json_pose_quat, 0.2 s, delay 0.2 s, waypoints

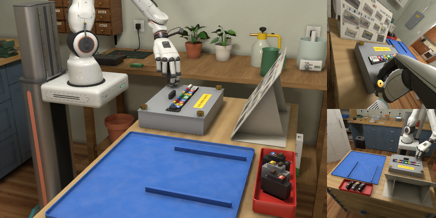R 408 166 94, -1 0 -100, 61 -79 0, 29, tips 21 41 177, 34 91 178, 9 92 178, -14 57 91, -31 56 80. Base. Camera 950 -1406 599, -32 87 -36, 94 34 -2
{"arm": {"position": [0.408, 0.166, 0.094], "rotation": [0.001, 0.947, 0.322, -0.004], "gripper": 0.029, "thumb": [0.021, 0.041, 0.177], "index": [0.034, 0.091, 0.178], "middle": [0.009, 0.092, 0.178], "ring": [-0.014, 0.057, 0.091], "little": [-0.031, 0.056, 0.080]}, "base": [0.000, 0.000, 0.000]}

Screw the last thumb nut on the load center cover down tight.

{"arm": {"position": [0.408, 0.166, 0.095], "rotation": [0.001, 0.923, 0.384, 0.000], "gripper": 0.021, "thumb": [0.022, 0.045, 0.176], "index": [0.034, 0.085, 0.178], "middle": [0.009, 0.087, 0.178], "ring": [-0.014, 0.057, 0.094], "little": [-0.030, 0.055, 0.084]}}
